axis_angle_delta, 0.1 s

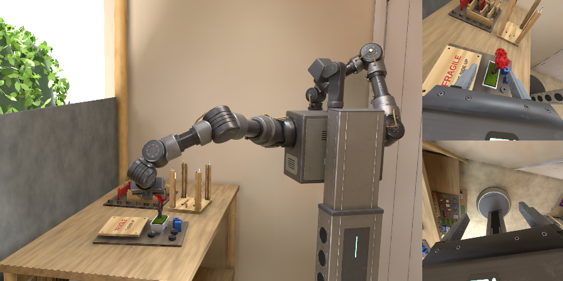R 380 -69 289, 0 0 -100, 0 -100 0, 110. L -34 740 156, 78 -24 -57, -26 -96 6, 68. Base. Camera -1728 924 618, 96 -23 -15, -22 -97 2

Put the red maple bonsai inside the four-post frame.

right position: 0.0 0.0 0.0
left position: -3.0 -0.2 -4.3; rotation: 0.27 -0.73 -0.63 5.5
base: 0.0 0.0 0.0
